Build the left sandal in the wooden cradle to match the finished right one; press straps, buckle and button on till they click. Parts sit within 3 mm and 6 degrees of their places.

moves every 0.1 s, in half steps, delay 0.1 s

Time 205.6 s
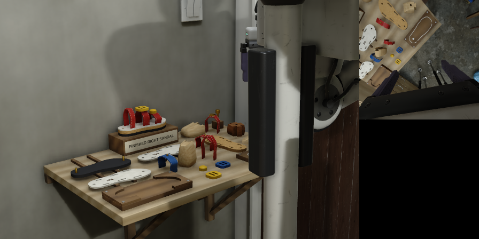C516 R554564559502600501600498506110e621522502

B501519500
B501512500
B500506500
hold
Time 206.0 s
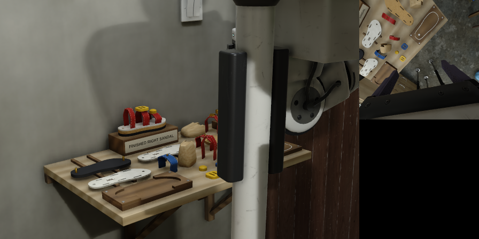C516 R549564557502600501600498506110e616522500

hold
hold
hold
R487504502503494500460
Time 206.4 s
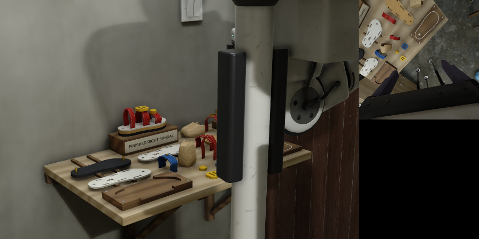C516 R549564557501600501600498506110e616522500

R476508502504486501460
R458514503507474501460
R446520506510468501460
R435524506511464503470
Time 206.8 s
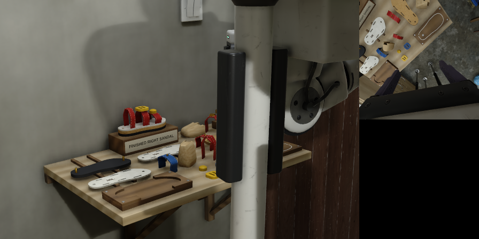C516 R542566558500600506598498521079e614524503

R434524505513462504500
R434522505511460506500
R432522506511460506500
R432522506511462506500
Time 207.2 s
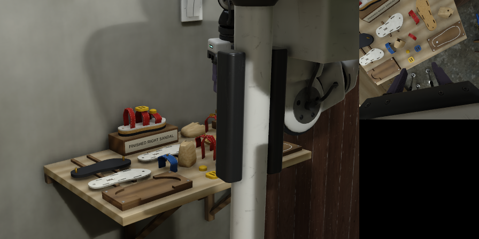C516 R530571559496599512590499543063e611528510

R431522505510462507500
R432522503510462510500
R432522503510460510500
R432522503510462510500
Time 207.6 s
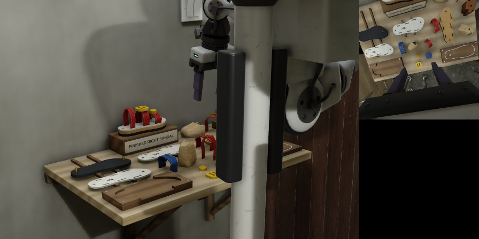C516 R515576560485597517574499568063e606533517

R431522505509462508500
R429522503507462510500
R431522502507460510500
R431522502507462513500
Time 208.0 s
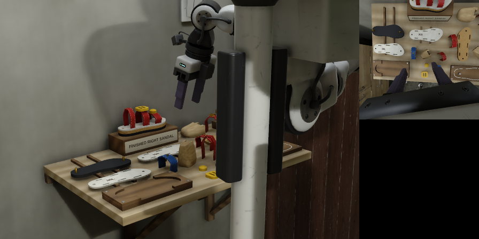C516 R503580560476595517556499583063e600539523

R432522500506462511500
R432522500504462513500
R432522500504460513500
R431522499504462513500
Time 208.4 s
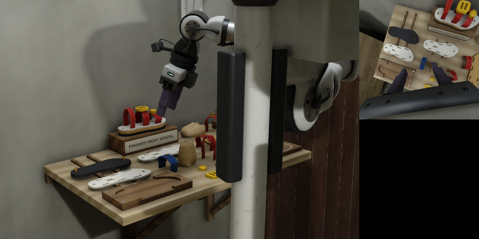C516 R487585561463592512529499596063e594547528

R431522499503462511500
R431520499502462513500
R432522500500462514500
R434522499500462514500
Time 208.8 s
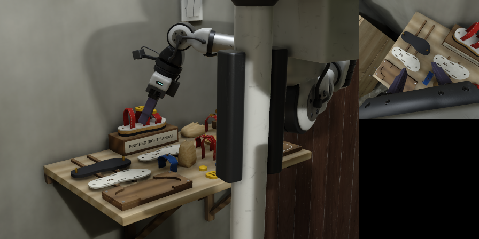C516 R475588560454589503506499600063e586554534

R432522498499462513500
R432520498499462513500
R434520496499462513500
R435522498497462511500
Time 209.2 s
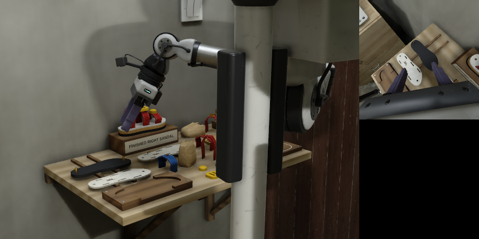C516 R462593560448584489479500598063e574562538

R435522498497462511500
R434522496494462511500
R436522496494462511500
R439528496494462511500
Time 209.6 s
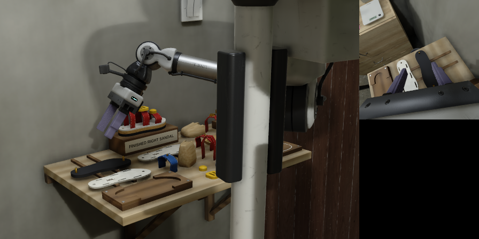C516 R449597559446580472454500589063e559567541

R446534498494466509500
R463540497497478506500
R482538499500490503500
R497526500
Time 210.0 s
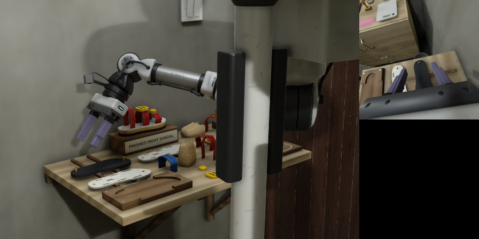C516 R439605559449576459437500578063e548572541

R500512500500500500500
hold
hold
hold
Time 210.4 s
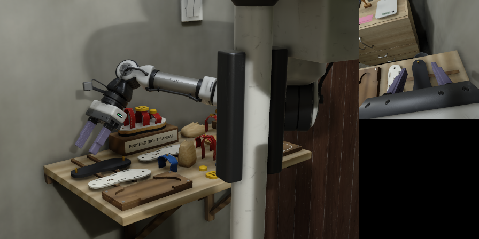C516 R439607559449576459437500578063e548572541

R503512500
R507526501
R510540501499500501500
R510544501
R508542500
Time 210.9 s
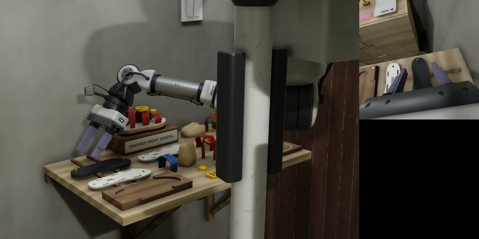C516 R441613559449575458437500578063e550576540

R504534501
R501526501500502500500
R500522500
R500514500
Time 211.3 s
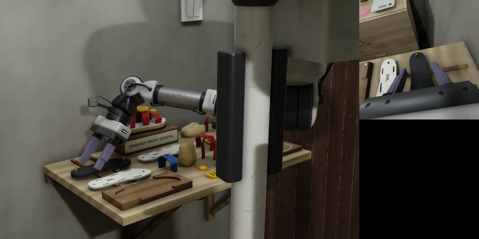C516 R441619559448575459438500578063e550579539

hold
hold
R500500500500500500473
hold
hold
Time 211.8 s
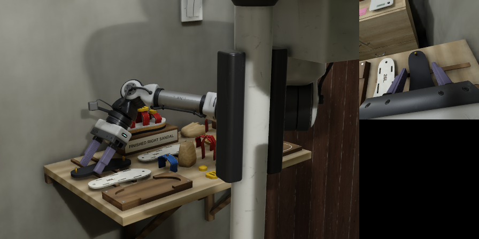C516 R441620559448575459438500578063e550580539

hold
hold
hold
R500498500
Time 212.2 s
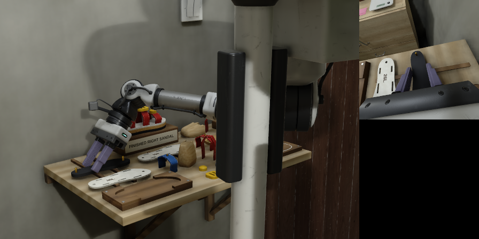C516 R441620559448575459438500578037e550580539

R501482499
R504462496
R520446477
R538444456
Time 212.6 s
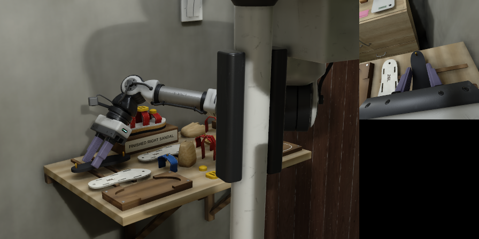C516 R443614557448575459438500578037e552577539

R559464435e573510485
R570486423
R574502416
R576502415
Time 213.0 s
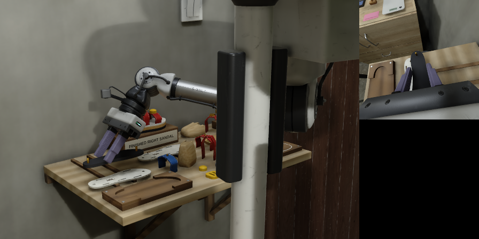C516 R455609543448575460438499578037e569580535

R576504415499498499500
R574504416
R566510425
R555516436
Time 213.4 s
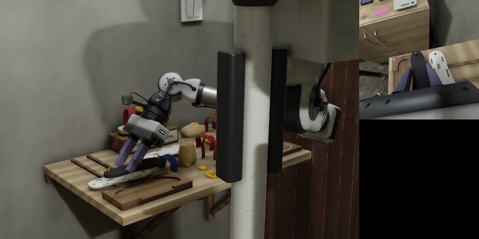C516 R470610527448575459438500578037e585584527

R536526460
R518530481
R504522496
R501510499
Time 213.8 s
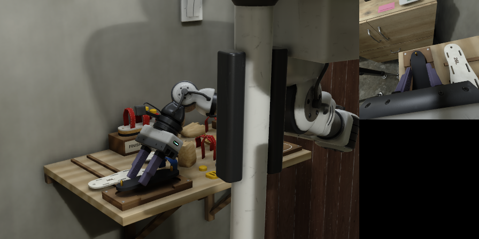C516 R475615521449575459437500578037e590587522

R500504500
hold
hold
hold
R500504500
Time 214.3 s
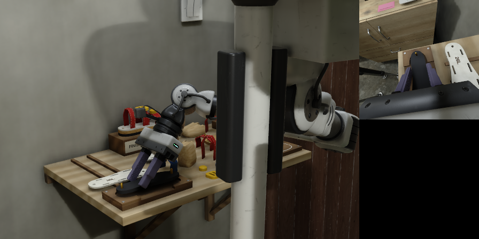C516 R475616521449575459437500578037e590587522

R500510497
R500512497
R500510500
R500508500
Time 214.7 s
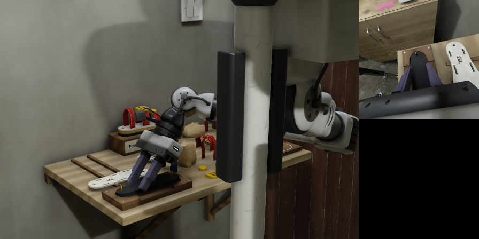C516 R475618521449575459437500578037e590588522

R500510500
hold
hold
R500502500500502500500
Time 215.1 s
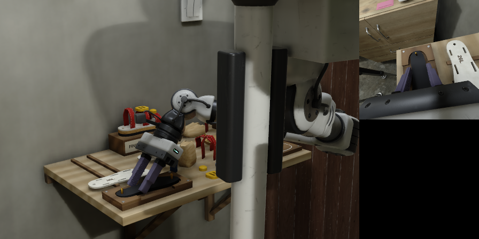C516 R474619521449575459437500578037e590589521

hold
hold
R500502500500500500523
hold
hold
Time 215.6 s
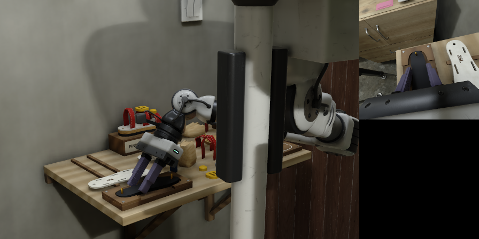C516 R474619521448575459438500578037e590589521

hold
hold
hold
R500496500
R500480500
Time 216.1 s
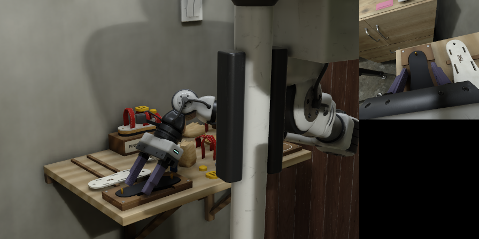C516 R475619521448575459438500578060e590589521

R501456501
R509430514500506500500
R519414530501514499500
R533428552501526496500
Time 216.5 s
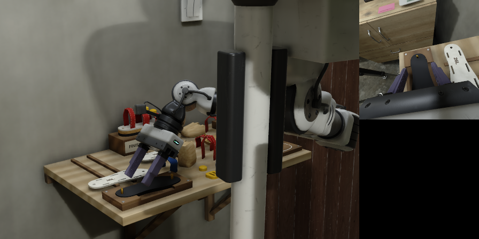C516 R475609523447575460440500580060e592583523

R544456569503534494500
R551482582503540494500
R553494583503540494500e542492469
R554500582503540494500
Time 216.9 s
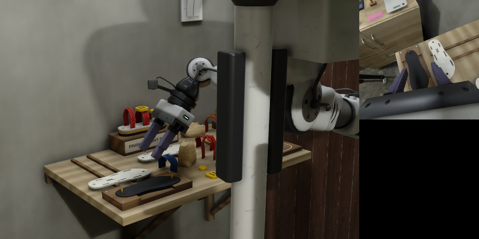C516 R486601539442578477463500593060e600577519

R554500579503540494500
R556500580501542493500
R556498583500542494500
R557500582500540494500
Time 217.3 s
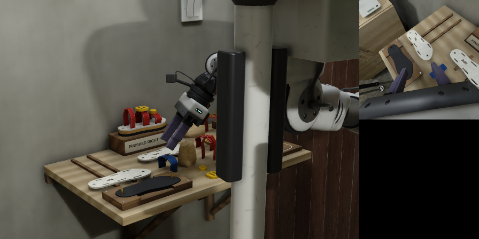C516 R497601555441581494491500600060e607575514

R556500580501540493500
R557500579501540493500
R556498580499540493500
R559500580499540493500
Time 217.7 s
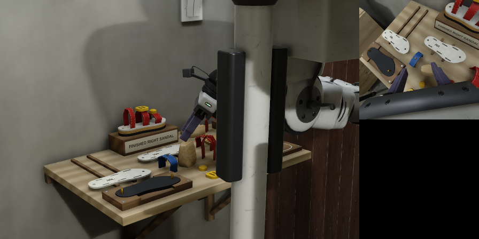C516 R507601569445583508515500599060e610571512

R559500580499542493500
R560500579499542493500
R557498579499540493500
R557498579497540494500
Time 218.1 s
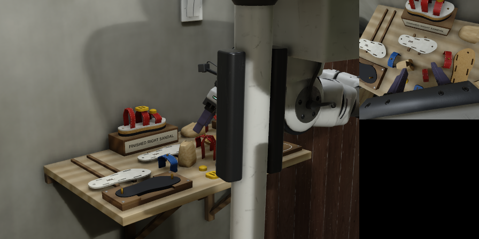C516 R520601587455586523545500589060e611566512

R559500577497540494500
R561504577497542494500
R557512576497540494500
R547540563497534497500
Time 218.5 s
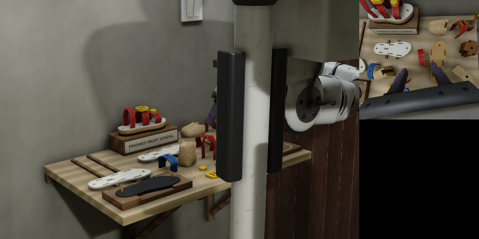C516 R530601600464588531566500575060e609562515

R537566548497524497500e487530507
R520572525499514499500
R507556510
R500528500
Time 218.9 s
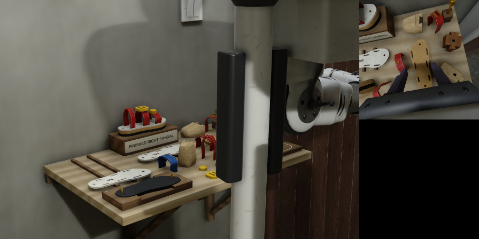C516 R537614609470589534576501564060e607568516

R501512499
hold
R500500500
hold
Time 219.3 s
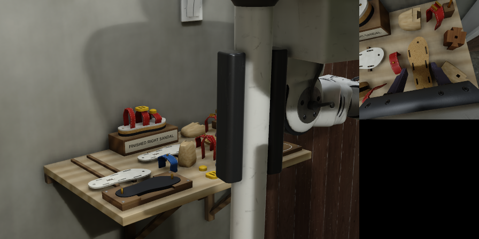C516 R537615608470589535576500565060e607569516

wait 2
R501516499501500499500
R504534496
R504542496500500497500
R503534500
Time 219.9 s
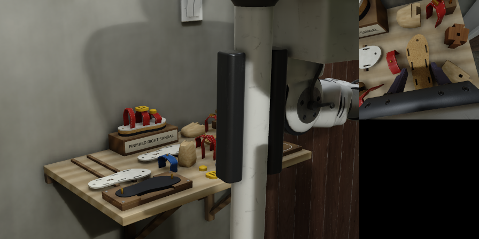C516 R537620608471589535576499565060e607571515

R500520500
hold
hold
R500500500500500500484
hold
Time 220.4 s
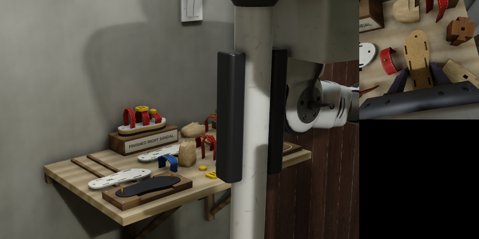C516 R537623608472589535576499565060e607572515

hold
hold
hold
R500502500
R500498500
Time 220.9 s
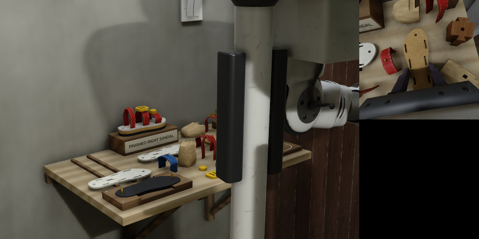C516 R537622608472589535576499565049e607572515

R500482500500500500495
R499458499
R493428490500504500500
R486412480500510500500
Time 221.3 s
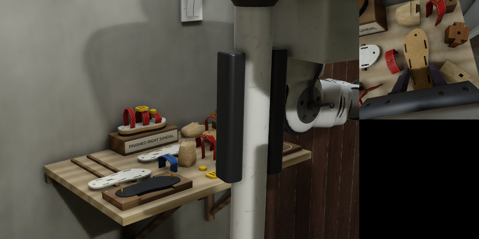C516 R537615607472589535577499564048e608568515

R470416462500522500500
R457436444499532501500
R449464432499538501500
R449484430500540500500
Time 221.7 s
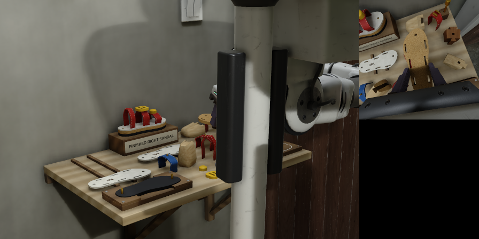C516 R529602597479589540588499548048e609560515

R449498430500540500500
R447500428499540501500
R447502428499540501500
R449502427499540501500e465500533
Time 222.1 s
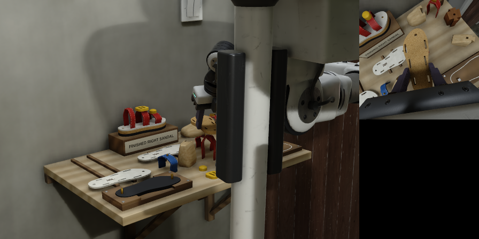C516 R519601583491589544598499522048e606558519

R450502428500540500500e452504540
R450500428500540500500e447506543
R447500428500540500500e435498549
R449500427499542501500e432480549
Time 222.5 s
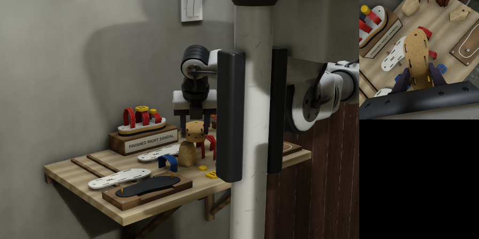C516 R509601569503589546600499495048e595559527

R449502427499542501500
R449500427499540501500
R447502425500540500500
R447500425500540500500
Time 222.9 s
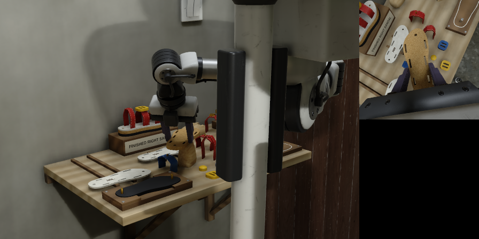C516 R499601554515589543594500467048e579558536

R449500424499540499500e401398535
R450500425497540500500e395314521
R451496427500542500500e391328508
R449504424499542501500e393408498
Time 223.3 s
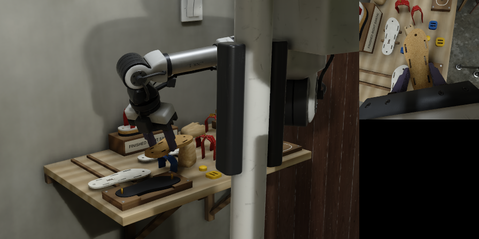C516 R489601539527589538582500443048e558534541

R447504428499540501500e398448498
R453512434499536501500e407480498
R466528446499528501500
R477544466499518501500
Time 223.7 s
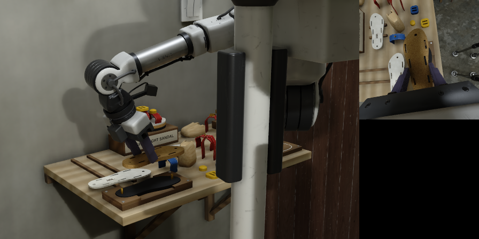C516 R479604526535589530566500425048e540528541

R489548483
R496540493500504500500
R499526499
R499512501500500500500
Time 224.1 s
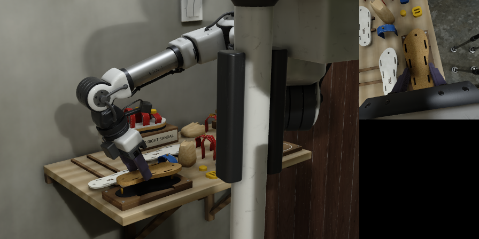C516 R478612524536589528562500422048e535533542

hold
hold
hold
R499504499
R496506496499500499500
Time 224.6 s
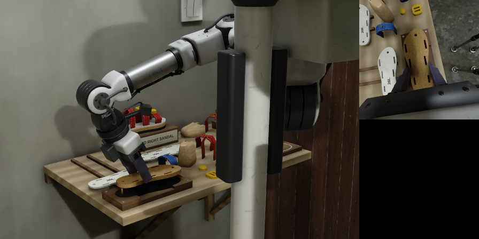C516 R477613524536589528562500422048e535533542

R496506496
R499504499
R500506500
R500508500
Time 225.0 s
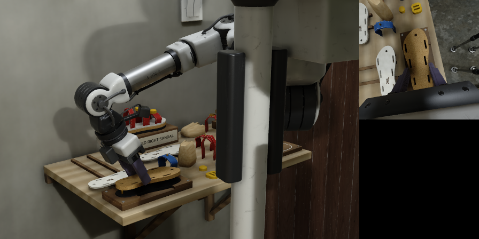C516 R477613523536589528562499422048e534534542

R500512500
R500512500
R500514500
R500514500
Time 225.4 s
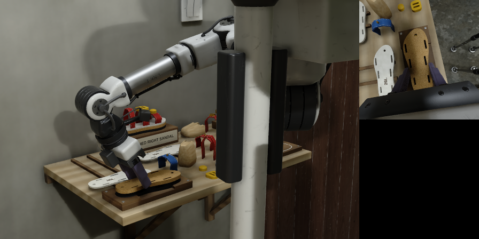C516 R477616523536589528562499422048e534536542

R500510500
hold
hold
R500502500500500500510
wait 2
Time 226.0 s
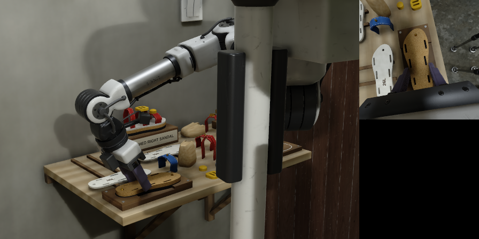C516 R477617523536589528562499422048e533536542

hold
hold
hold
R500490500
R499474501
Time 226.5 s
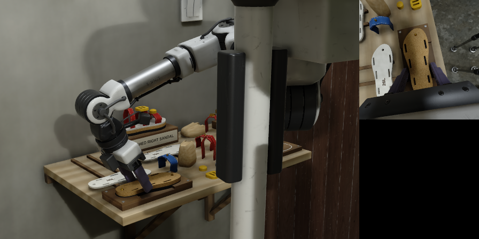C516 R477617523536589528562499422058e533536542

R489460511501500499504e497468494
R472456531503502497500e477446486
R452466551506502494500e457454483
R438484568507502493500e443484486
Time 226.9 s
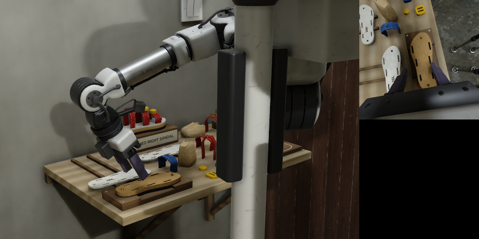C516 R471609530539587530562499421062e530528540

R434500573507500493500e439512491
R435506571507500493500
R451512555507500493500
R471522533
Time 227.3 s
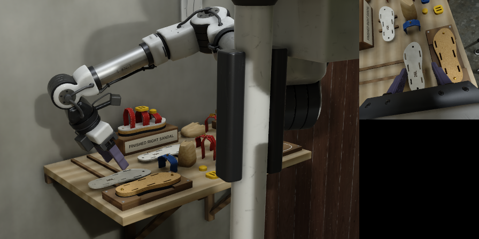C516 R460610542543584532561499421062e518531538

R489524514
R497516503
hold
hold
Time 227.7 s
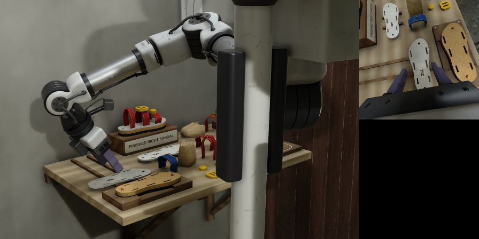C516 R458613543543584533561500421062e516533538

hold
hold
R503516500
R503532500
R503540500500502500500
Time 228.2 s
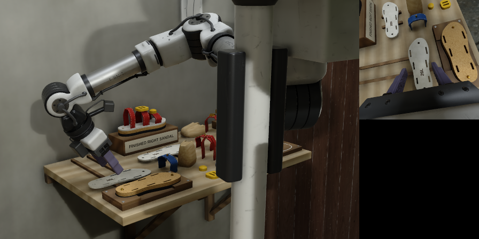C516 R459616543543584533561500421062e516534538

R501534499
R501520499
hold
hold
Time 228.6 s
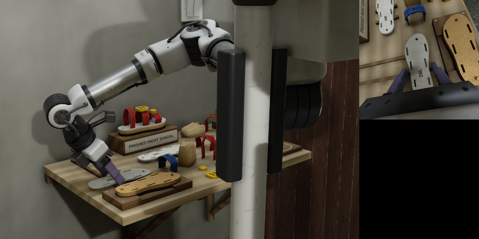C516 R459620543544584533561500420062e515537538

R499502501500500500482
hold
hold
R500502500
hold
